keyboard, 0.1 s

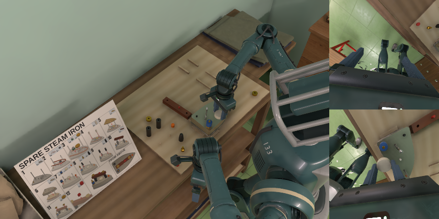R 231 1228 925, 0 100 0, -53 0 85, 38. L 117 1095 543, 0 100 0, 30 0 95, 110. Base. Camera 1361, 0 79 61, 100 0 0

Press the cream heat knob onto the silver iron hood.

R> d2 f5 w17 q4 x11
